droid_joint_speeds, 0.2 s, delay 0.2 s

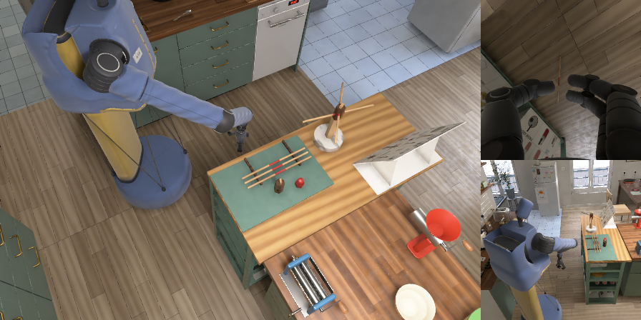R joints 58 0 -126 59 -45 -12 66, 628 80 372, 0 -1 -100, 2 100 -1, 19, tips 0 -21 159, 15 20 160, -15 20 160. Torso joints 744. Base. Camera 643 -1228 2419, 0 50 -86, 100 5 3

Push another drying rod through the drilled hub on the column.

[0.00, 0.00, -0.02, 0.01, 0.01, 0.00, 0.01, 0.88, 0.000, 0.000, 0.000, 0.000, 0.000, 0.000, 0.000, 0.000, 0.000, -0.088, 0.000, 0.000, 0.00]
